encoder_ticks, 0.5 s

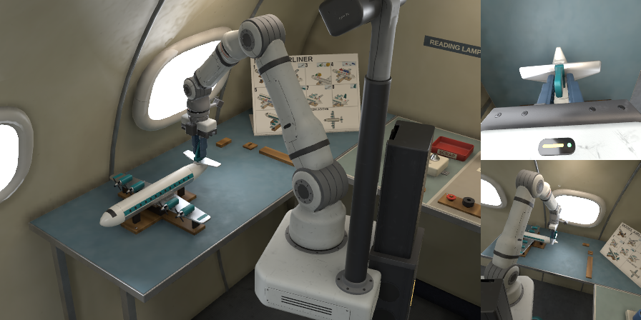R joints 29 30 105 0 45 79, 518 -252 133, 0 0 -100, -95 30 0, 20. Torso joints 540. Base. Camera -248 1312 1080, 32 -81 -49, -93 -37 0
2376,2387,3238,2048,2565,2945,20,540,0,0,2048

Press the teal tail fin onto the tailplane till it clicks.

2376,2372,3232,2048,2586,2945,20,541,0,0,2048
